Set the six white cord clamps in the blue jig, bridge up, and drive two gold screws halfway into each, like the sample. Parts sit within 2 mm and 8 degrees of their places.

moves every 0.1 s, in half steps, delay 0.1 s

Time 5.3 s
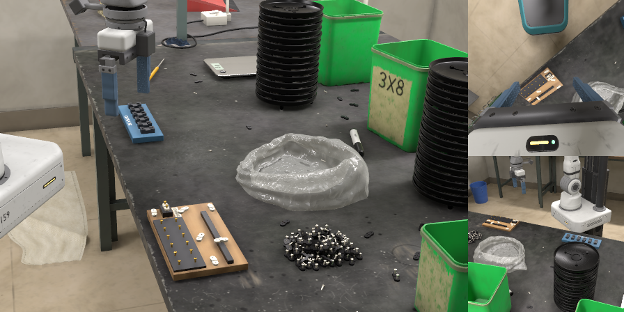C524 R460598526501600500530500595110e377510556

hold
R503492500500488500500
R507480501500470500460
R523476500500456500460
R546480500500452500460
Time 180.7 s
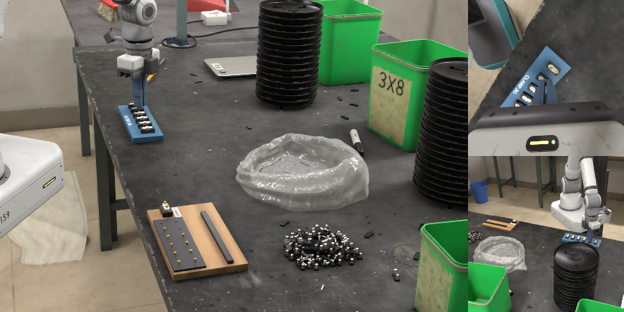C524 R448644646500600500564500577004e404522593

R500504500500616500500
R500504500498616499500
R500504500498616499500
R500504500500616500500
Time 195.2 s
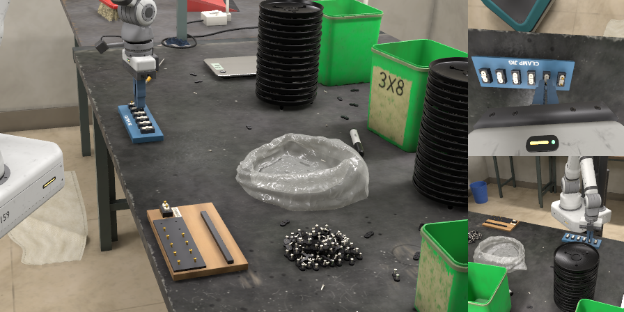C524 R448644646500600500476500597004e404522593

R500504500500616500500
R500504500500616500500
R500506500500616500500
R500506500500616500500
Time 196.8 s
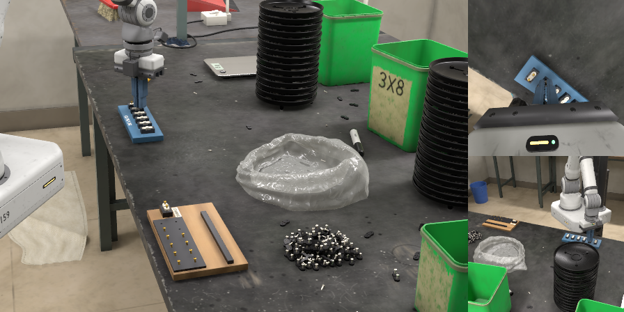C524 R448644646500600501589500454010e405522593

hold
hold
hold
hold
R500486497500486500500
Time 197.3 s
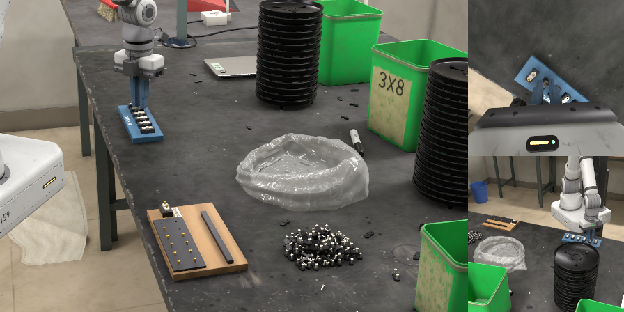C524 R448644646500600501589500454012e405522593

R502472491500474500500
R506464469500468500500
R512464446500468500500
R517466417500468500500
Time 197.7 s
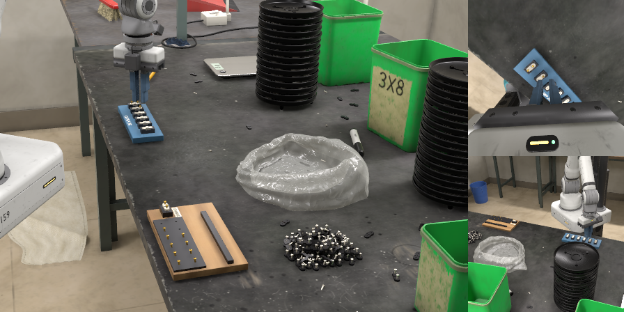C524 R450637639500600501597500474012e402519587

R522472396500468500500
R525478380499468502500
R525482373497468500500
R526486368498468499500
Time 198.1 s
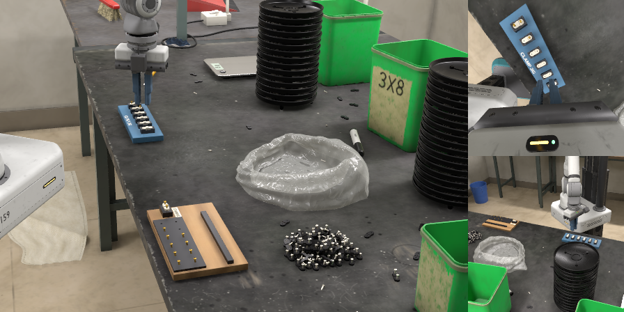C524 R455632615500600501600500497012e397514573

R527490367500468500500
R529494365499468502500
R529496365497468500500
R527496367498468499500
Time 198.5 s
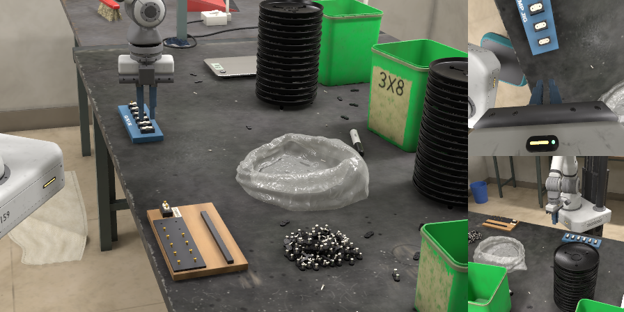C524 R460631587500600501598500521012e393512564

R527498367498468499500
R529502365498468499500
R529504365497468500500
R529506365497468500500
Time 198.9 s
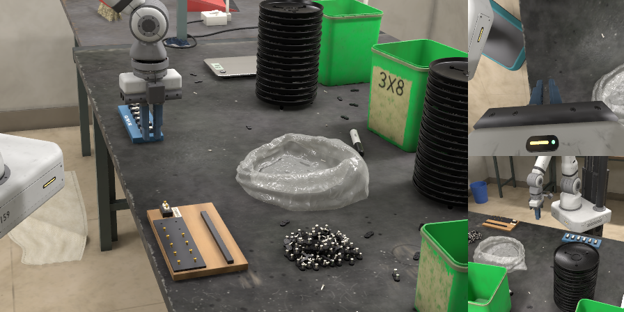C524 R466631559500600501590499543012e395512557

R527508367498468499500
R529510368498468499500
R528514372497468500500
R525518383499468502500
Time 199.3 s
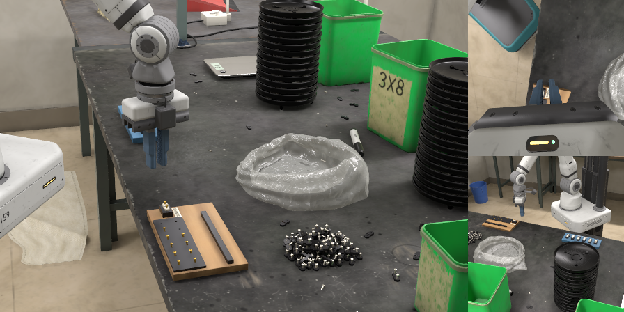C524 R472633532500600501578499563012e403515549

R522518396500468500500
R519520411498468499500
R518522425498468499500
R514524443497468500500
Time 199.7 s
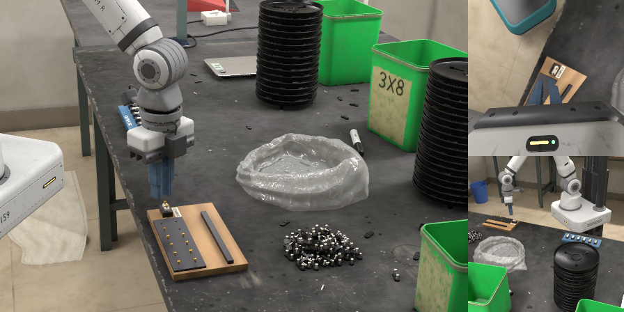C524 R475637512500600501561499579012e410519541

R510524457497470500500
R504522475498476499500
R503516487500484500500
R501510496500492500500
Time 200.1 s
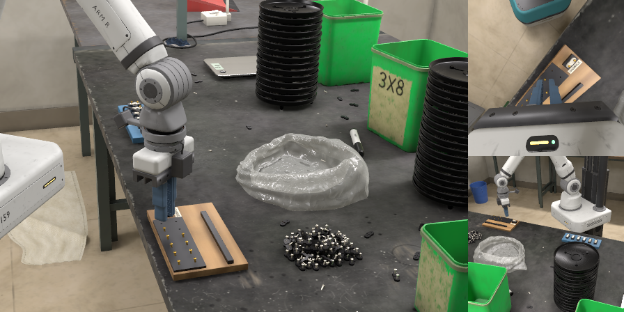C524 R477641506500600500546500589012e415521537

hold
hold
hold
R500506500
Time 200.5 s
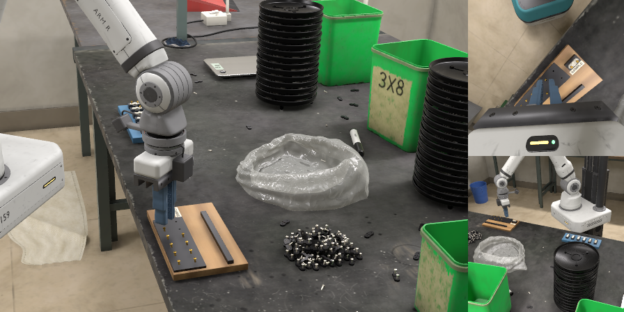C524 R477642506500600500545500590012e415521537

R500514500
R500516500
R500512500
R500510500
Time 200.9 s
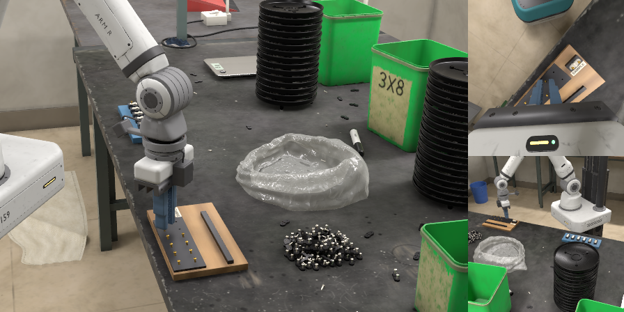C524 R477645506500600500545500590012e417522536

R500508500
R500506500
R500502500500500500497
hold
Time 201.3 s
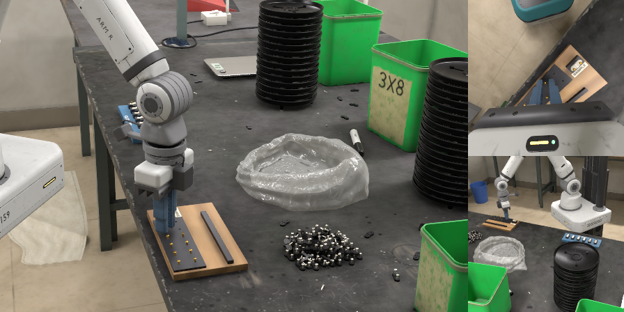C524 R477646506500600500545500589012e417523535

hold
hold
R500500500500500500497
hold
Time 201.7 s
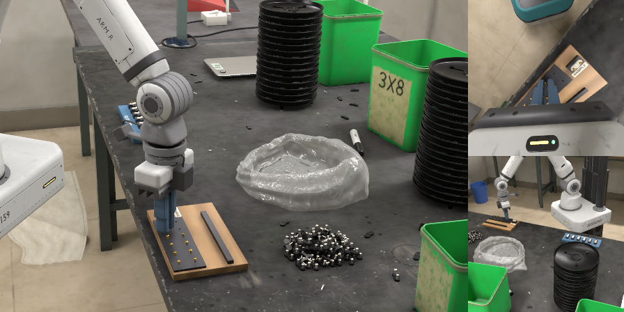C524 R477646506500600500545500589004e417523535

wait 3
R500500500500500500509
hold
hold
R500500500500500500509
R500500500500500500509
R500500500500500500509
R500500500500500500509
hold
R500492500500500500505
R500478500
R496462512500480500500
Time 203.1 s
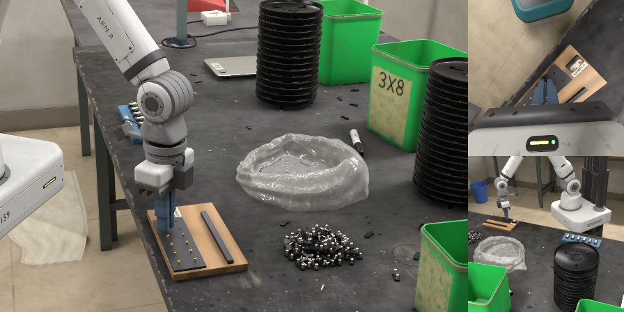C524 R477644506500600500545500589004e416522536

R491450531500442500500
R486448557500416500500
R480454588500408500500
R474464612502406501500
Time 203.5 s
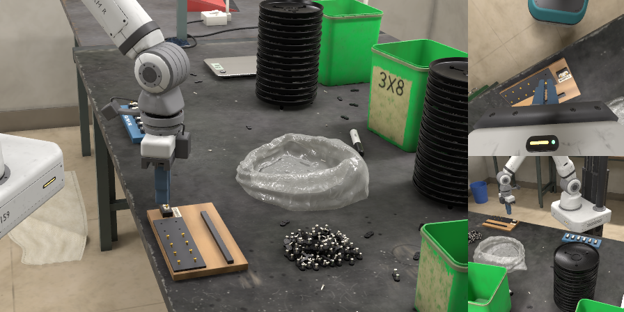C524 R474634517500600499494501600004e407517544

R470470624502406501500
R468476629503406500500
R467482634503406500500
R467486634502406501500
